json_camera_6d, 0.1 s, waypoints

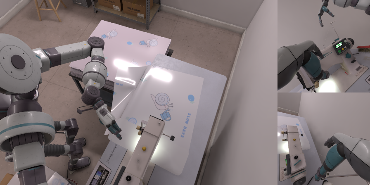R -25 400 700, 3 48 88, 94 -31 14, 119, tips 21 -14 152, 30 130 154, 6 130 155. L -125 227 1090, 40 80 46, -55 -19 81, 38, tips 21 -18 153, 21 -98 154, 8 -55 93. Camera 1303, -2 -48 -88
{"right": {"position": [-0.025, 0.400, 0.700], "rotation": [-0.337, -0.822, 0.460, 0.941, -0.307, 0.141], "gripper": 0.119, "thumb": [0.021, -0.014, 0.152], "index": [0.030, 0.130, 0.154], "middle": [0.006, 0.130, 0.155]}, "left": {"position": [-0.125, 0.227, 1.090], "rotation": [-0.731, 0.576, -0.365, -0.553, -0.187, 0.812], "gripper": 0.038, "thumb": [0.021, -0.018, 0.153], "index": [0.021, -0.098, 0.154], "middle": [0.008, -0.055, 0.093]}}

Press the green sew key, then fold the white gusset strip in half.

{"right": {"position": [-0.025, 0.401, 0.700], "rotation": [-0.337, -0.821, 0.460, 0.941, -0.306, 0.144], "gripper": 0.119, "thumb": [0.021, -0.014, 0.152], "index": [0.030, 0.130, 0.154], "middle": [0.006, 0.130, 0.155]}, "left": {"position": [-0.137, 0.274, 1.094], "rotation": [-0.826, 0.494, -0.273, -0.413, -0.201, 0.888], "gripper": 0.038, "thumb": [0.022, -0.017, 0.153], "index": [0.021, -0.098, 0.155], "middle": [0.009, -0.055, 0.093]}}
